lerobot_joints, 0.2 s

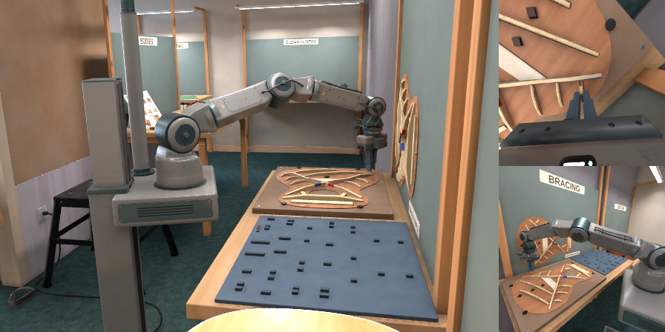R joints -26 70 -37 44 36 74 64, 742 170 65, -1 1 -100, 89 45 0, 6. Torso joints 564. Base. Camera 134 -1399 482, 10 97 -24, 99 -11 -3
{"j1.pos": -26.2, "j2.pos": 69.8, "j3.pos": -36.7, "j4.pos": 44.3, "j5.pos": 36.5, "j6.pos": 74.3, "j7.pos": 63.8, "grip.pos": 5, "t1.pos": 563.7, "forward.pos": 0.0, "left.pos": 0.0, "turn_left.pos": 0.0}

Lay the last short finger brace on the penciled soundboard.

{"j1.pos": -26.8, "j2.pos": 70.6, "j3.pos": -36.6, "j4.pos": 45.3, "j5.pos": 36.3, "j6.pos": 72.4, "j7.pos": 63.7, "grip.pos": 0, "t1.pos": 563.7, "forward.pos": 0.0, "left.pos": 0.0, "turn_left.pos": 0.0}
